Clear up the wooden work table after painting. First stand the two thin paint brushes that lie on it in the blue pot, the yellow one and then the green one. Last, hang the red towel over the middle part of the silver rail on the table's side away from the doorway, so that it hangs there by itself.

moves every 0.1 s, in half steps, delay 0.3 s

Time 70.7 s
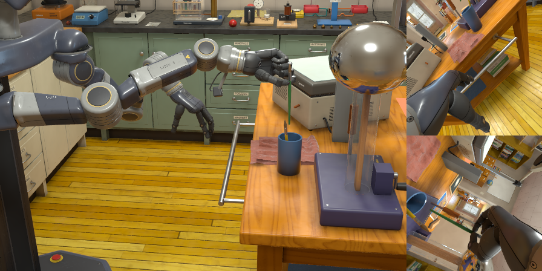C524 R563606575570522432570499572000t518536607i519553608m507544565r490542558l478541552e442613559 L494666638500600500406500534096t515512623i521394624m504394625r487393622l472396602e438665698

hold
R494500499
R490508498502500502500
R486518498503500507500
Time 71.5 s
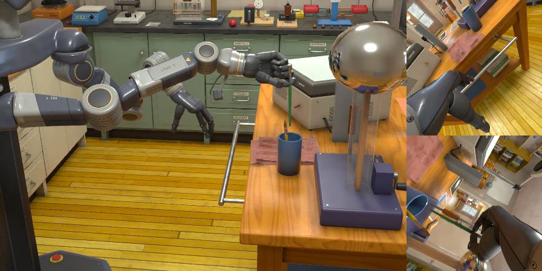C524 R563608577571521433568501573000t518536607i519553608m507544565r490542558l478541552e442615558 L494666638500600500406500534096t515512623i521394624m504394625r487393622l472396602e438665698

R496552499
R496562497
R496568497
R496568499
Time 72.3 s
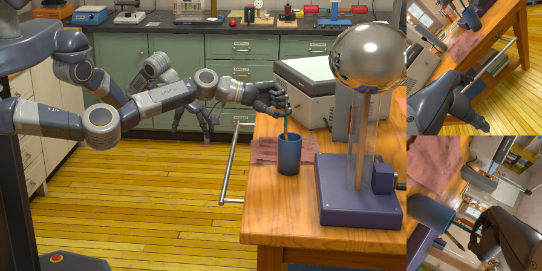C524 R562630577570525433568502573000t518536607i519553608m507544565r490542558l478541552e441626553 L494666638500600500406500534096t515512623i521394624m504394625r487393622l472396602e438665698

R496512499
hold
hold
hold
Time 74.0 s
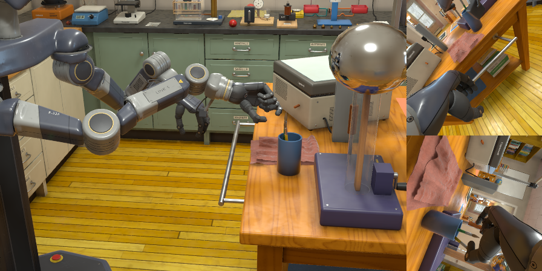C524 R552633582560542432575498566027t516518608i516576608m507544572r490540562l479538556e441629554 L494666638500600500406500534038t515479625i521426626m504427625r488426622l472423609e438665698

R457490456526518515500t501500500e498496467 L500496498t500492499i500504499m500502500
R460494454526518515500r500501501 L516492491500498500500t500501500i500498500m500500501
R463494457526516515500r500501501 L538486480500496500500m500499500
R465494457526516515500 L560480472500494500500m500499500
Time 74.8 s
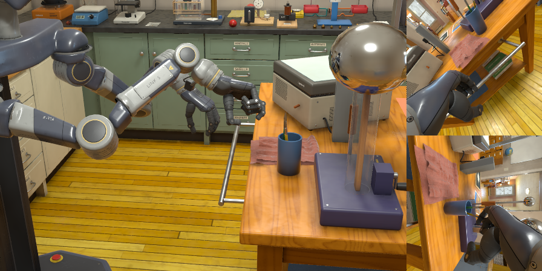C524 R535630566530578446590494542028t516517607i516577608m506543574r490540566l478539559e440628544 L505663634499600500405499531033t515477624i521429625m504429625r488428622l472426609e446660695

R468496462522516514500 L584470460500492498500e555452453
R475496471518512511500 L586472461498492498500e550450450
R484496479513508506500 L587476459498492498500
R490498490 L587484459500492498500
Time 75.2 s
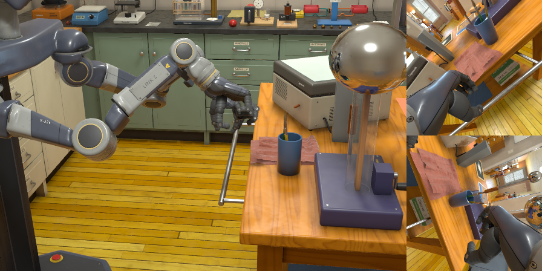C524 R527630558515590460595498530028t516517607i516577608m506543574r490540566l478539559e440628539 L524657624499600500403499526034t515477624i521429625m504429625r488428622l472426609e461649687

L584498460500492498500
R498498500500500502500 L573522466500492498500
L558542474500492498500
L535542484
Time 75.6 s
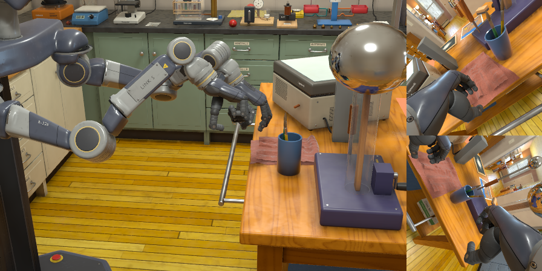C524 R524630555509594467597499525028t516517607i516577608m506543574r490540566l478539559e439628537 L544653615499600500402499520034t515477624i521429625m504429625r488428622l472426609e471638675

R496500499 L515534495
L504520499
L500506500500498498500
hold
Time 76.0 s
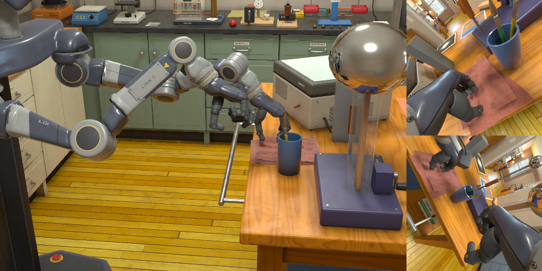C524 R524630555508594467597500525028t516517607i516577608m506543574r490540566l478539559e439627537 L555661610499600500401499515034t515477624i521429625m504429625r488428622l472426609e474636664

hold
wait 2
L496498499
L494496499
R498500500
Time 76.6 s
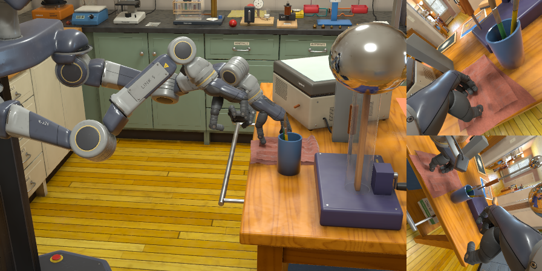C524 R524630555508594466597500525028t516517607i516577608m506543574r490540566l478539559e439627537 L556662610500600500401500515034t515477624i521429625m504429625r488428622l472426609e474637664

hold
hold
L498498500
L498500500
L498506500
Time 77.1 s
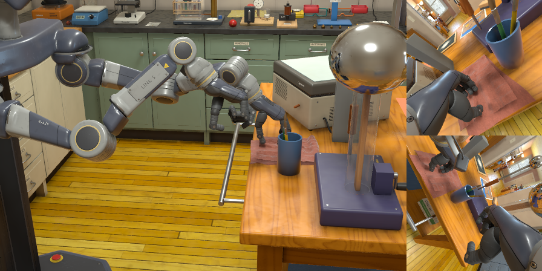C524 R524630555508594466597500525028t516517607i516577608m506543574r490540566l478539559e439627537 L555662610500600500401500515034t515477624i521429625m504429625r488428622l472426609e474637664

L498510500e500500502
R498498498 L498510500
L498508500
L496510499
L496508499
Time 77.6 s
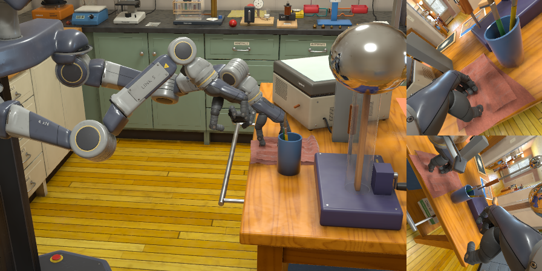C524 R524630555508594466597500525028t516517607i516577608m506543574r490540566l478539559e439627537 L555664610500600500401500515034t515477624i521429625m504429625r488428622l472426609e474637665

L498508500
L498508500
L496512499
L498498500
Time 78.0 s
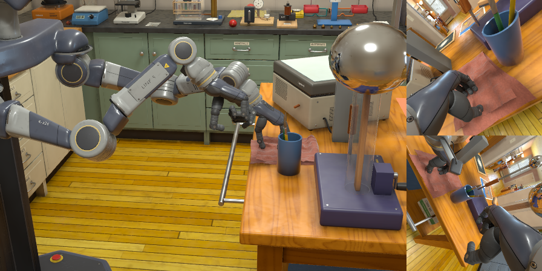C524 R524630554508594467597500525028t516517607i516577608m506543574r490540566l478539559e439627537 L555666610500600500401500515034t515477624i521429625m504429625r488428622l472426609e473639665

hold
hold
hold
hold
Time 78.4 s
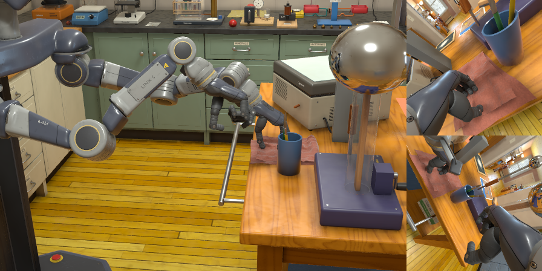C524 R524630554508594467597500525028t516517607i516577608m506543574r490540566l478539559e439627537 L555666610500600500401500515034t515477624i521429625m504429625r488428622l472426609e473639665

hold
L496500499t500496500i500504500m500505500r500505500l500505500
L496502499
L498504500t500496500i500504500m500505500r500505500l500505500
L498506500t500496500i500504500m500505500r500505500l500505500
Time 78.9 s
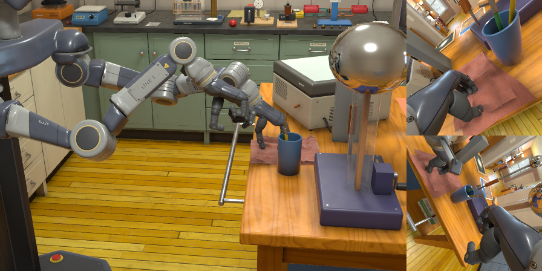C524 R524630554508594466597500525028t516517607i516577608m506543574r490540566l478539559e439627537 L555666610500600500401500515032t515477624i521430625m504430625r488430622l472427609e473639665

Li500504500m500505500r500505500l500505500
Lt500496500i500505500m500505500r500505500l500505500
L498508500t500496500i500505500m500505500r500505500l500505500
Lt500496500i500505500m500505500r500505500l500505500
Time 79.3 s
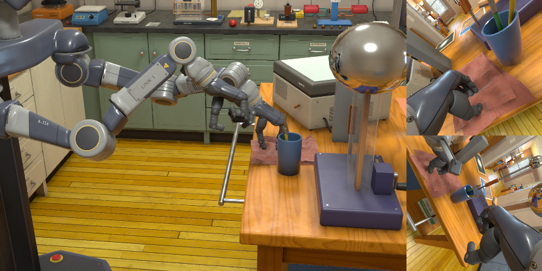C524 R524630554508594466597500525028t516517607i516577608m506543574r490540566l478539559e439627537 L555666610500600500401500515022t515473624i521435625m504436625r488437622l472435609e473639665

Lt500495500i500505500m500505500r500505500l500505500
Lt500495500i500505500m500505500r500505500l500505500
Lt500495500i500505500m500505500r500506500l501505500
L498506502t500494500i500505500m500505500r500506500l501505500
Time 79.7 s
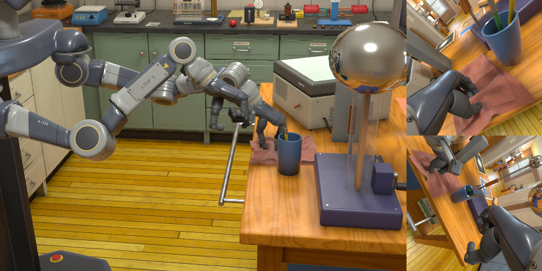C524 R524630554508594467597500525028t516517607i516577608m506543574r490540566l478539559e439627537 L555666610500600500401500515014t515470624i521440625m504442625r488442622l472440609e473639665

Lt500494500i500505500m500505500r500506500l500505500
L498508502t500493500i500506500m500505500r500505500l500505500
Lt500493500i500506499m500505500
L498508502t501493498i500504499m500502499
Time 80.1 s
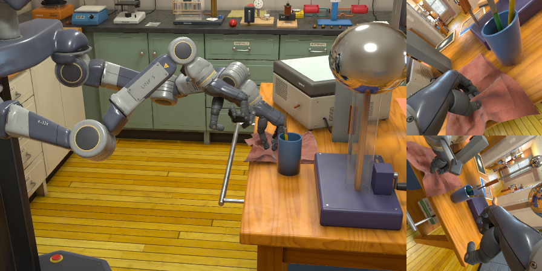C524 R524630554508594467597500525028t516517607i516577608m506543574r490540566l478539559e439627537 L555666610500600500401500515002t515465625i521447626m504448626r487450622l472447609e473639665

L498508502t502477492i499512496m501507497
Lt504464483i498519491m501511494
Lt505458478i497521489m501513493
hold
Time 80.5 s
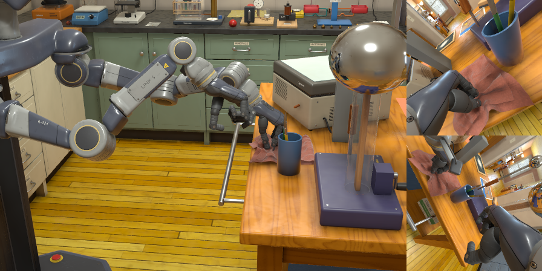C524 R524630554508594467597500525028t516517607i516577608m506543574r490540566l478539559e439627537 L555666610500600500401500515000t515464626i521450626m504450626r487453622l472451609e473639665

Lt505460479i497522489
L498506500
hold
L497500504
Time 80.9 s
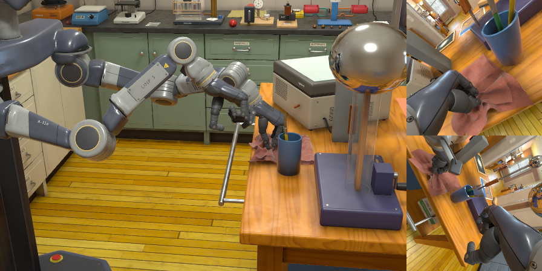C524 R524630554508594467597500525028t516517607i516577608m506543574r490540566l478539559e439627537 L555666610500600500401500515000t515461625i522448626m503451626r487453622l472451609e473639665

L494488511
L489476525
L483470540i496523489
L476474555
L471482568
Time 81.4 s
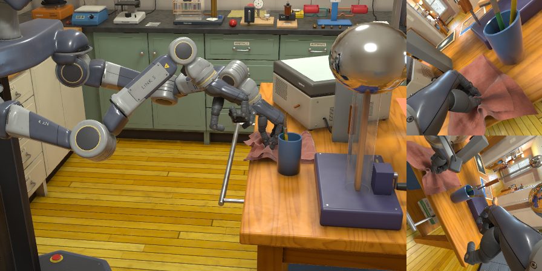C524 R524630554508594467597501525028t516517607i516577608m506543574r490540566l478539559e439627537 L555665612500600500401500515000t515461625i522448626m503451626r487453622l472451609e473639665

L468486576
L465488579e474514556
L460490574500502500500e467516557
L450492564e462524552
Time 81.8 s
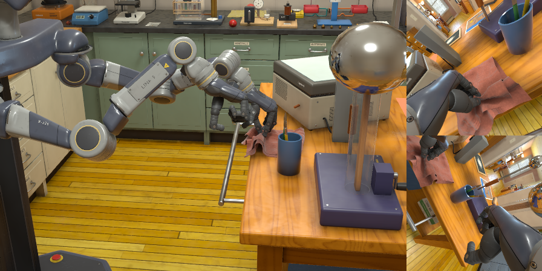C524 R524630555508594467597500525028t516517607i516577608m506543574r490540566l478539559e439627537 L549660627500600500401500515000t515461625i522448626m503451626r487453622l472451609e469642678

L438496552500500498500e457530547
L427500535499500494500e452538540
L419502522499500494500e449542534
L418506514499500494500e451540526
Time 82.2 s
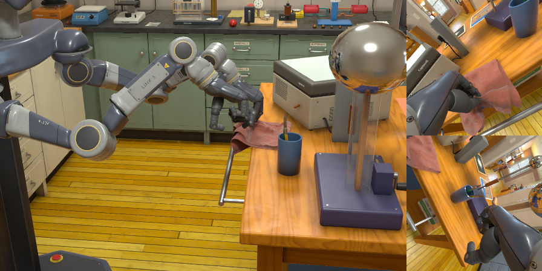C524 R524630555508594467597500525028t516517607i516577608m506543574r490540566l478539559e439627537 L538658642502600500401502515000t515461625i522448626m503451626r487453622l472451609e460647690

L423514510499500494500
L435528509
L459544505500500498500
L488554500
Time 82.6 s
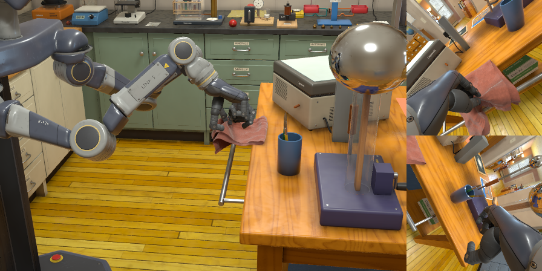C524 R524630555508594467597500525028t516517607i516577608m506543574r490540566l478539559e439627537 L523660646507600499401507515000t515461625i522448626m503451626r487453622l472451609e451655696

L507558497
L513554496e479522492
L511548496e485516493
L509542497
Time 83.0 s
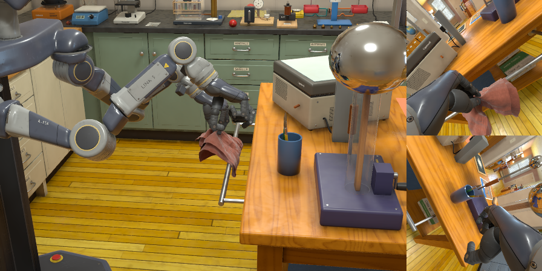C524 R524630555508594466597500525028t516517607i516577608m506543574r490540566l478539559e439627537 L516670647509600499402509515000t515461625i522448626m503451626r487453622l472451609e440665696

L506536499
L506532499
L504526499
L500512498
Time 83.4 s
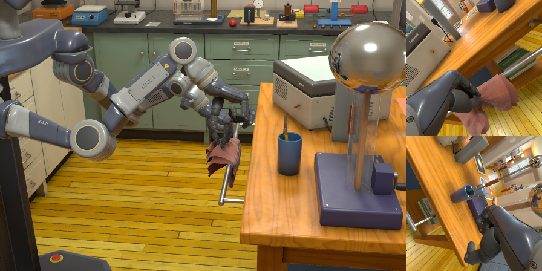C524 R524630555508594466597500525028t516517607i516577608m506543574r490540566l478539559e439627537 L519682646508600499401508515000t515461625i522448626m503451626r487453622l472451609e435670694

hold
hold
hold
L498498500
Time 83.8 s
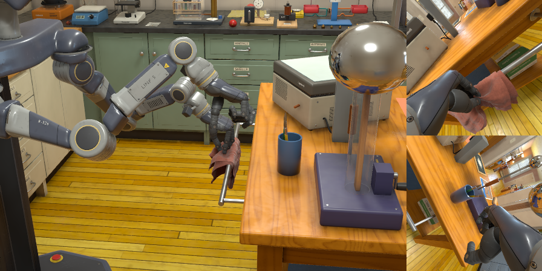C524 R524630555508594466597500525028t516517607i516577608m506543574r490540566l478539559e439627537 L520685646508600499401508515000t515461625i522448626m503451626r487453622l472451609e434672693

hold
hold
hold
hold
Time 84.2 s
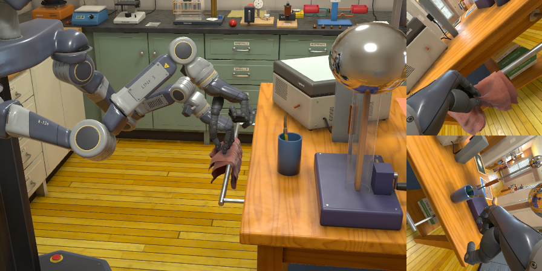C524 R524630555508594466597500525028t516517607i516577608m506543574r490540566l478539559e439627537 L520685646508600499402508515000t515461625i522448626m503451626r487453622l472451609e434672693

hold
hold
hold
hold
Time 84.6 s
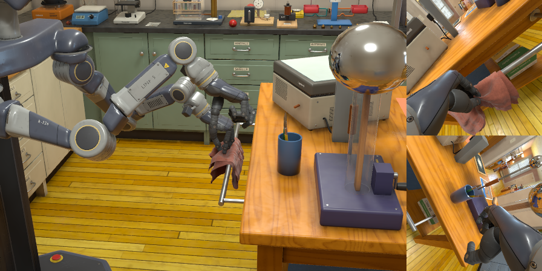C524 R524630555508594466597500525028t516517607i516577608m506543574r490540566l478539559e439627537 L520685646508600499401508515000t515461625i522448626m503451626r487453622l472451609e434672693

hold
hold
hold
hold
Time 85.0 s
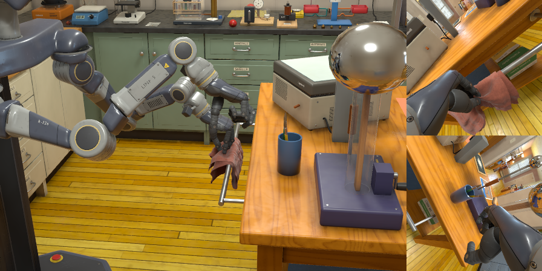C524 R524630555508594466597500525028t516517607i516577608m506543574r490540566l478539559e439627537 L520685646508600499401508515000t515461625i522448626m503451626r487453622l472451609e434672693

hold
hold
hold
hold
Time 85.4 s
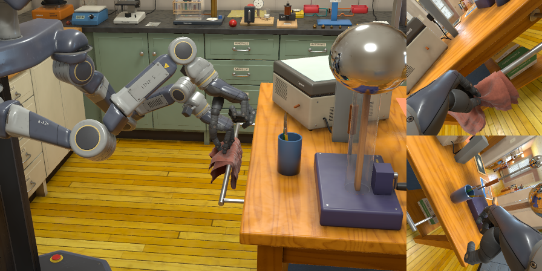C524 R524630555508594466597500525028t516517607i516577608m506543574r490540566l478539559e439627537 L520685646508600499401508515000t515461625i522448626m503451626r487453622l472451609e434672693

hold
hold
Lt504465482i497520491m502509495r500498500l499499500
L496498499t502484492i499503498m501497498r500493500l499494501
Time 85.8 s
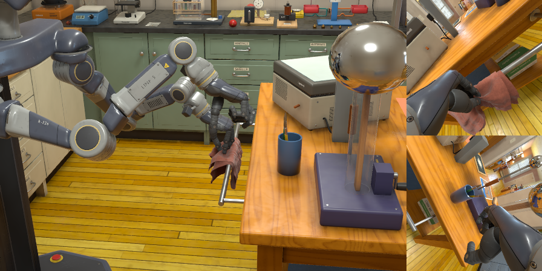C524 R524630555508594466597500525028t516517607i516577608m506543574r490540566l478539559e439627537 L520685646508600499401508515000t515461625i522448626m503451626r487453622l472451609e434672693

L494496499t500509499i499487501m500479502r499478501l498482501
L492496501t500520500i499479499m500478500r499475500l501475500
L492496501t500525501i499480498m500483499r500482500l501481499
L492496501t500514501i500488499m500491499r501491499
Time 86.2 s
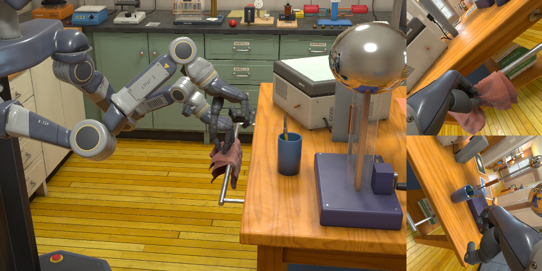C524 R524630555508594466597500525028t516517607i516577608m506543574r490540566l478539559e439627537 L520685646508600499401508515001t515460623i522444627m504444626r487444622l471443610e433672693

L492496501t500504500i500497500m500496500l501497499
L492494499
L492482501
L490466500
